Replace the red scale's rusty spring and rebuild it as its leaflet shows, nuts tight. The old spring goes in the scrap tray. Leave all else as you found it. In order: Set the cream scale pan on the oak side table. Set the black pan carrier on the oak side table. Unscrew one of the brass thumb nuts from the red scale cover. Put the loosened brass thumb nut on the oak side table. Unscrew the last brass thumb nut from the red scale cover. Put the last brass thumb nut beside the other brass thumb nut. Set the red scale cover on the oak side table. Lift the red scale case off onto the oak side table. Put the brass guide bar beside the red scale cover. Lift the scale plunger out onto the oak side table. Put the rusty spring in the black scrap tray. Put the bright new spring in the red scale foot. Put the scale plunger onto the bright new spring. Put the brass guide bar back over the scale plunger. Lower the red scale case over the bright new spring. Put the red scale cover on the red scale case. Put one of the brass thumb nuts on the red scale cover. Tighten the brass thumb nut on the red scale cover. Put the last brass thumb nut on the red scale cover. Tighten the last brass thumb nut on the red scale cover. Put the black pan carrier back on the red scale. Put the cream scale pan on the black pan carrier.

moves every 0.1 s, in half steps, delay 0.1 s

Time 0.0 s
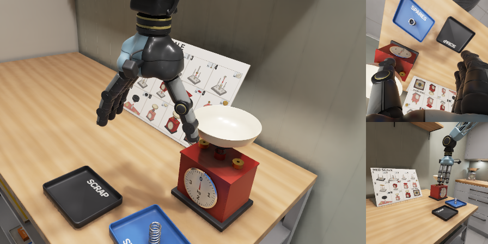C529 R490571382501600500406500534152t500408676i530590678m500590678r470590678e427433313

hold
R500488500
R500468500
R500454500
R498454500
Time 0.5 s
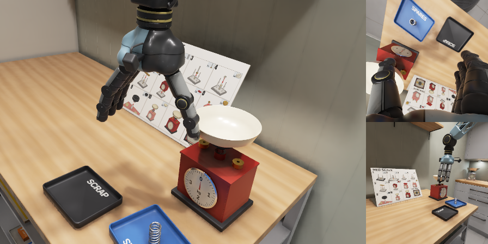C529 R490567382501600501406500534152t500408676i530590678m500590678r470590678e426432313

R500468500
hold
hold
hold
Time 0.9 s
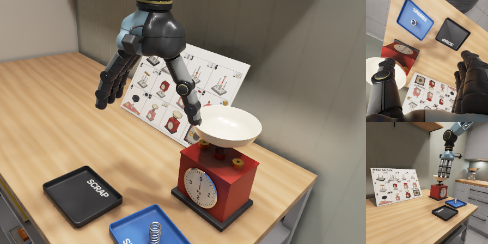C529 R490562382501600501406501534152t500408676i530590678m500590678r470590678e422430311

R500500500
Ri500503499r500503499
Ri500513494r500513494
Ri500520490r500520490
Ri500528482r500528482
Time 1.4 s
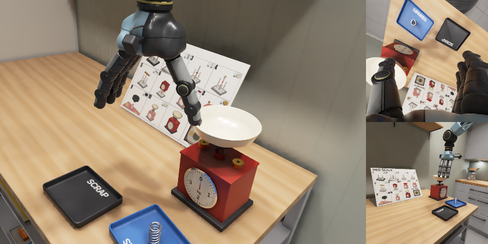C529 R490562382501600500406500534152t500408676i530597675m500590678r470597675e422430311

Ri500522485r500522485
Ri500515489r500515489
Ri500508494r500508494
hold
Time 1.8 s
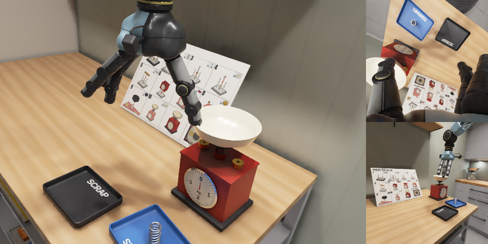C529 R490562382501600500406500534152t500407676i530624658m500590678r470624658e422430311

hold
R504492500500502500500
R512482501500506500500
R521480504500522500500
R529488505500546500500
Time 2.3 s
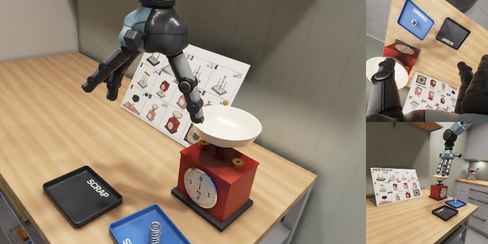C529 R492560382501600500407500537152t500407676i530625657m500590678r470625657e422430311

R539496506500562500500
R547498507500570500500
R551498507500572500500
R551500509500574500500
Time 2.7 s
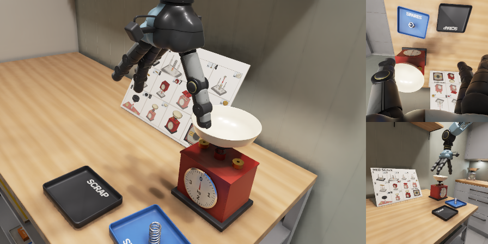C529 R500558383500600501432500574152t500407676i530625657m500590678r470625657e425432314

R553500507498572500500
R551498507498572500500
R553498509500572498500
R551498507500572498500
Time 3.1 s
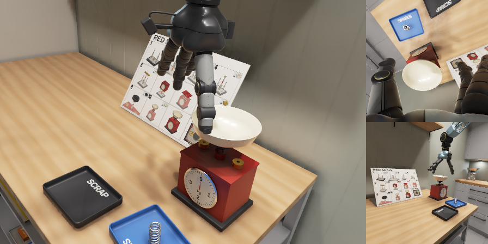C529 R511558385500600500479500598152t500407676i530625657m500590678r470625657e430435320

R551498507500572498500
R553500507500572500500
R553500507500574500500
R553498507500572500500
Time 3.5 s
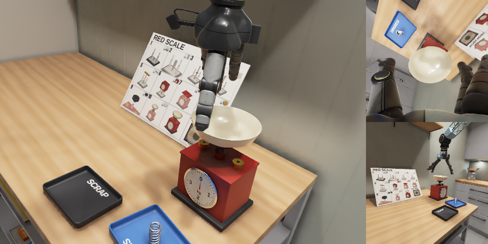C529 R521558386499600500531500595152t500407676i530625657m500590678r470625657e434440326

R545498507500564498500
R537498506500552498500
R522500504500534498500
R510500501500516500500
